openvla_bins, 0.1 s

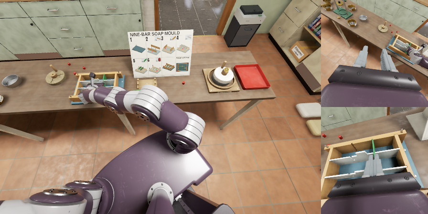R -391 -159 863, -6 -48 88, 100 -6 4, 3. L -611 69 390, -41 -37 84, 87 -42 24, 39. Base. Camera 768, 0 -47 -88

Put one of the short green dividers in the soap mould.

128 129 128 128 128 128 49 134 125 134 128 132 134 107 128 128 128
